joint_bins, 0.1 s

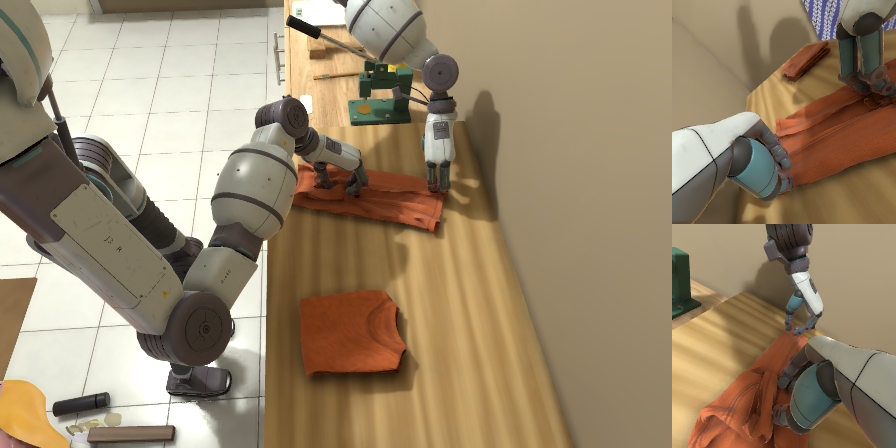R joints 34 23 -66 114 -1 -90 75, 500 62 34, 0 6 -100, 99 -12 0, 29, tips 21 34 153, 30 82 155, 6 84 155. L joints 76 30 -99 66 124 -43 -81, 732 65 23, 10 -6 -99, 4 100 -5, 6, tips 21 -45 153, 30 -71 155, 6 -72 154. Torso joints 568. Base. Camera 437 -731 922, 4 60 -80, 100 -7 0

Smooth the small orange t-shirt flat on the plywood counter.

129 127 128 130 130 127 125 42 128 128 128 128 127 128 128 127 128 128 128 128 128 128 128 128 17 128 128 128 128 128 128 128 128 128 128 128 128 128
